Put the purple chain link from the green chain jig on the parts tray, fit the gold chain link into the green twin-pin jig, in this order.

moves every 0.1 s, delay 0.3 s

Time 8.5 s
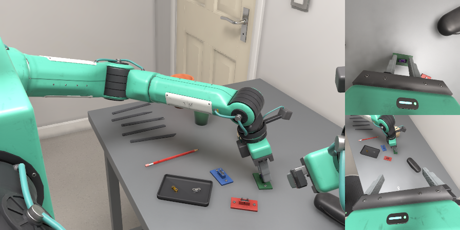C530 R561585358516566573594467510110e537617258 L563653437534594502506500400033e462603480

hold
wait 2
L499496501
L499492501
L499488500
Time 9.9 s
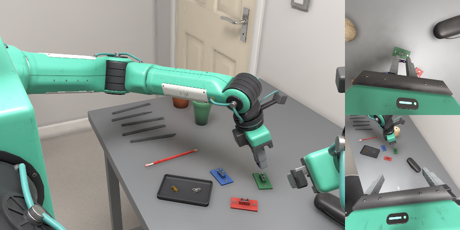C530 R561585358516566573594467510110e537617258 L553640434532594510530500405020e461600483

L459500488500481501500
L458500488500481501500
L458501487499482501500e495502502
L459503487499482501500e498492504
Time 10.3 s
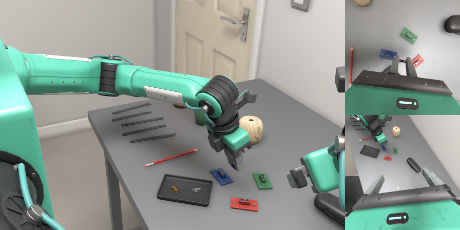C530 R561585358516566573594467510110e537617258 L535640429528594518556499417020e456604485

L461507488500481501500e500487506
L467515490500482502500e502488504
L475521492499485502500e503490502
L485521495499489501500e503492501
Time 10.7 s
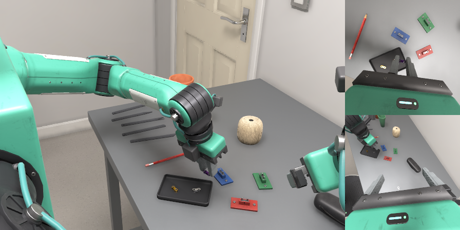C530 R561585358516566573594467510110e536617258 L520641424522595523574499433020e454602487

L493516499500493500500e502497500
L496510500
L498505500499499500500
L499502500
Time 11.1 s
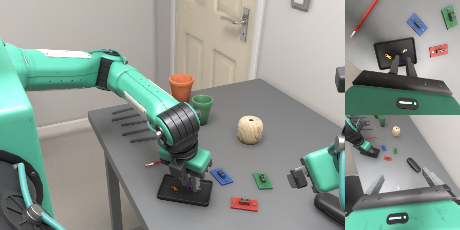C530 R561585358516566573594467510110e536617258 L513650422517595527585500447020e455598487

L499500500500500500500
hold
hold
hold
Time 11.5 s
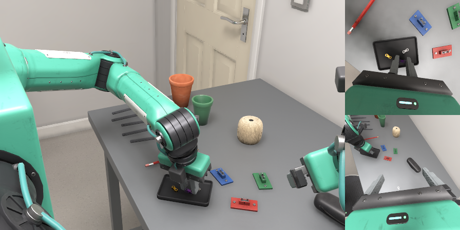C530 R561585358516566573594467510110e536617258 L513651422516595526586500448020e455599487

L499503500
L499506499
L499507499
L499506499
L499504500
L499502500
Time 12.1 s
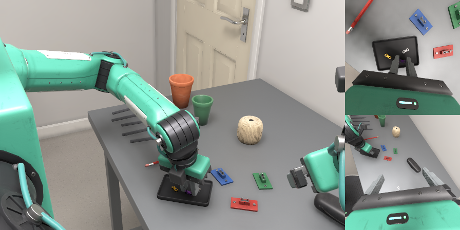C530 R561585358516566573594467510110e536617258 L513653422516595526586500448020e455601487

L499501501
hold
hold
hold
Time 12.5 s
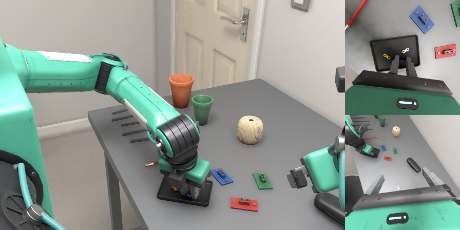C530 R561585358516566573594467510110e536617258 L513655422516595526586500448020e455601487

L498499500501500500510
L498499500501500500506
hold
hold
hold
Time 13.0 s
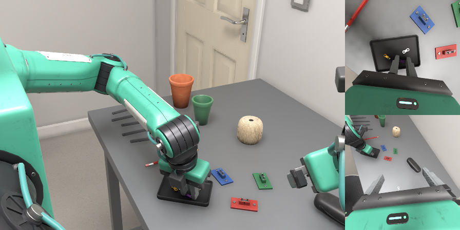C530 R561585358516566573594467510110e536617258 L513655422516595527586500448030e455601487

hold
L499494500500502500500
L499488500500504500506
L496485502500508499500
L493486505500513499500
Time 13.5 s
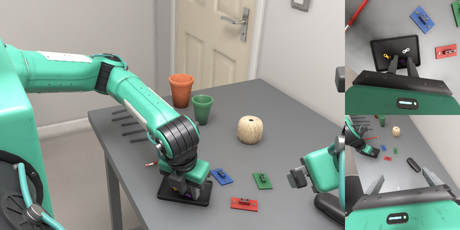C530 R561585358516566573594467510110e536617258 L513654422516595527585500447026e455601487

L489490509500517500500
L486495511500518500500
L486500511500517500500
L487503510501515500500
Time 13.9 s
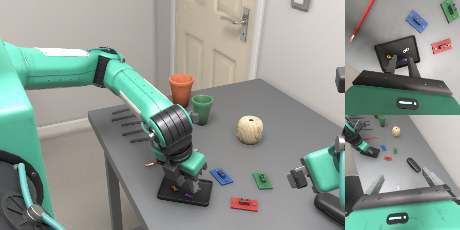C530 R561585358516566573594467510110e536617258 L509649424522595523571500430032e451596491

L491505506500510499500
L495506503500506500500
L497505502500503500500
L498503501
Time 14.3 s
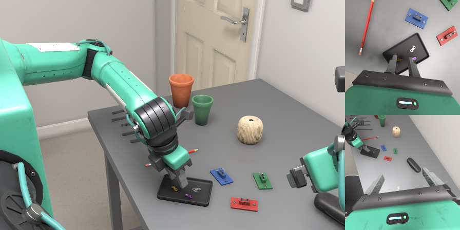C530 R561585359516566573594467510110e536617258 L505650428527595518557500418032e442594497

L498502500
hold
hold
hold
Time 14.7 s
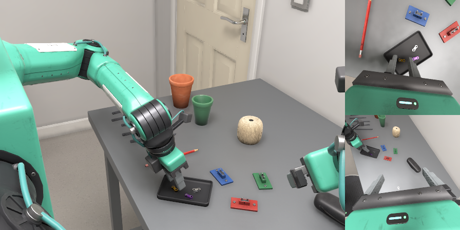C530 R561585359516566573594467510110e536617258 L505652428527595518555500416032e440595498

hold
L499503500
L499507500
L499508500e501501499
L499505500
L499502500500500500500
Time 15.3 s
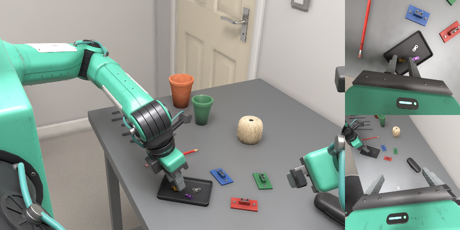C530 R561585359516566573594467510110e536617258 L505653428527595518555500416032e440596497

L499500500
hold
L499499500500500500468
hold
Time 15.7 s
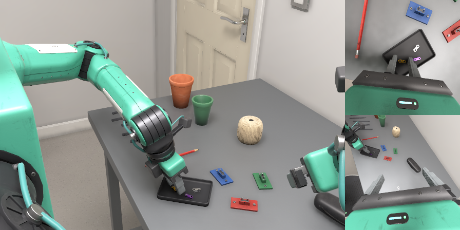C530 R561585359516566573594467510110e536617258 L505656428527595518555500416032e440596497

hold
hold
hold
hold
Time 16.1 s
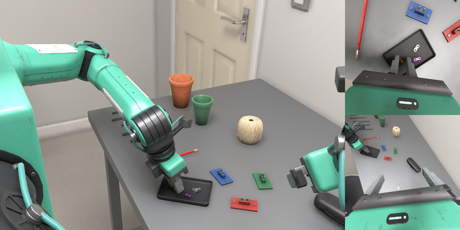C530 R561585359516566573594467510110e536617258 L505655428527595518555500416020e440596497

L499492500
L500482500500502500500
L505471501500505500500
L512464502500507500500
L527468505500509500500
L541477507500511500500e516481496
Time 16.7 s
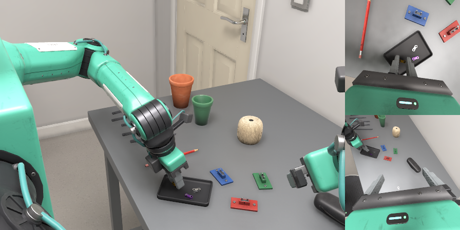C530 R561585359516566573594467510110e536617258 L506648428528595517552500414020e441592498

L549487508500511500500
L551495508500511500500
L551499508500511499500
L551500509500511499500
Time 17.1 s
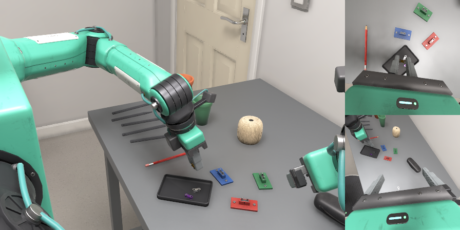C530 R561585359516566573594467510110e537617258 L523638431529595512538501407020e447584496

L551500509500511499500
L551502508500511499500
L545511507500510499500
L537519507500509499500
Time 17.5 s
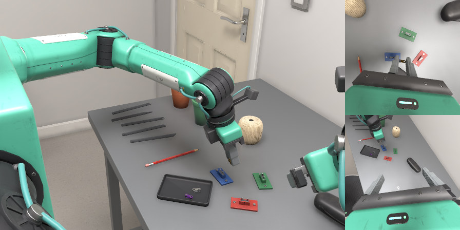C530 R561585359516566573594467510110e537617258 L546638434531595507522501402020e457584490

L522521505500507499500
L509519502500504499500
L501513501500502499500
L499507500
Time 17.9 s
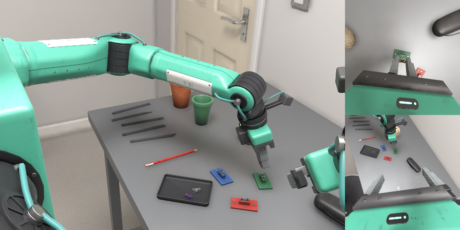C530 R561585358516566573594467510110e537617258 L563645437531595503508500400020e465587483

hold
hold
hold
hold
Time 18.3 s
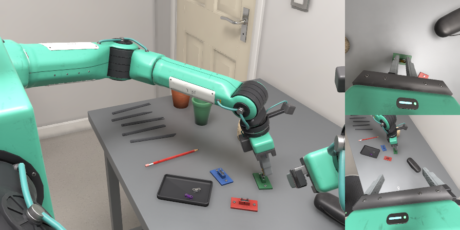C530 R561585358516566573594467510110e536617258 L564649437532595502506500400020e465589483

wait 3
L498501500
L498502500
L498502500
L498501500
L498501500
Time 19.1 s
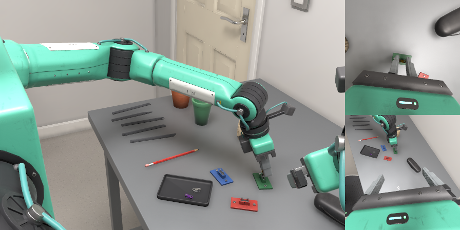C530 R561585358516566573594467510110e536617258 L563650437532595502506500400020e465589483

L499501501
L499501501
L499501500e501499499
L499501500e501499499
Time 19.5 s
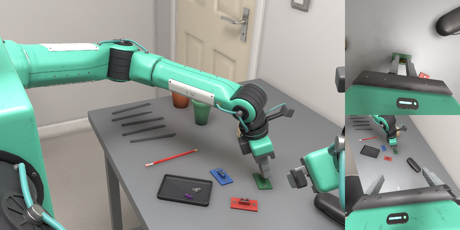C530 R561585358516566573594467510110e536617258 L563651437532595502506500400020e465590483

L498501500e501500499
L498501500
hold
hold
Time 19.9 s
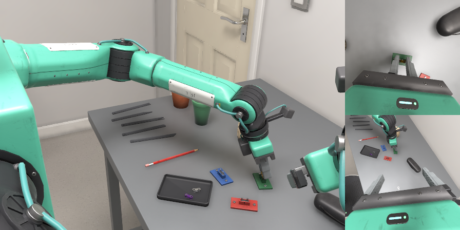C530 R561585358516566573594467510110e536617257 L563652437532595502506500400020e465589483

hold
L498500500
L498501500
L499502500
L499502500
L498501500
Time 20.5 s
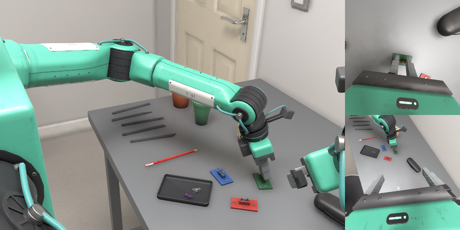C530 R561585358516566573594467510110e536617257 L563652437532595502506500400020e465590483

L498502500
hold
hold
L499500500500500500510
L499499500500500500514
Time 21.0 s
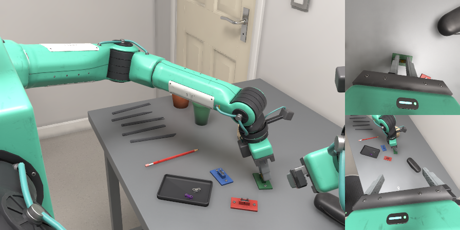C530 R561585358516566573594467510110e536617257 L563653437532595502506500400020e465590483

L499498500
hold
L498494500
L498490501500500500536
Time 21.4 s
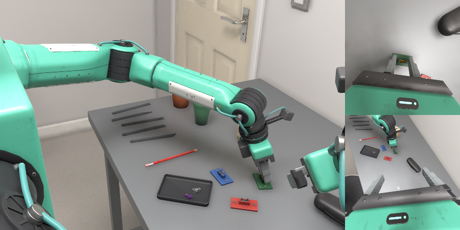C530 R561585358516566573594467510110e536617257 L563653437532595502506500400034e465590483

L499482501
L497475500
L491467498
L485461498
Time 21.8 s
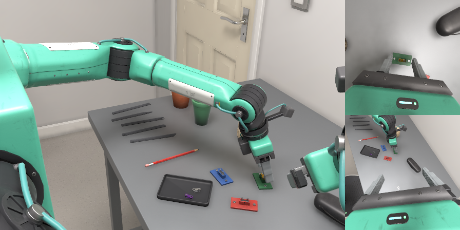C530 R561585359516566573594467510110e536617257 L563648437532595502506500400070e465588483

L478464497
L475472496
L479481497
L486488498
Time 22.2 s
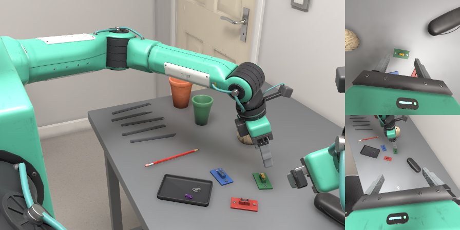C530 R561585358516566573594467510110e536617257 L556632436533595502506500400070e462581487

L492494499
hold
hold
hold
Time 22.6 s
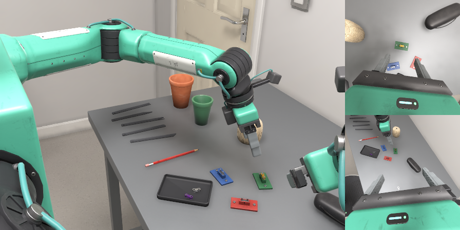C530 R561585359516566573594467510110e536617257 L551628435532595502506500400070e458578490

hold
hold
hold
hold
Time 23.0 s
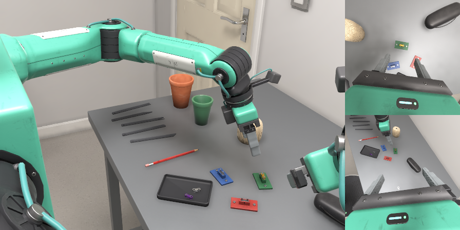C530 R561585359516566573594467510110e536617258 L551628435532595502506500400070e458578490

hold
hold
hold
hold
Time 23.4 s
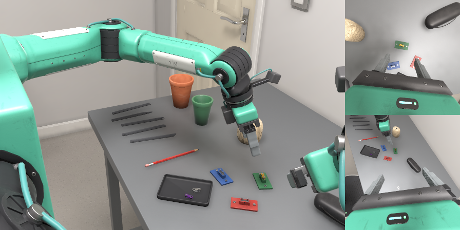C530 R561585359516566573594467510110e536617258 L551628435532595502506500400070e458578490

done
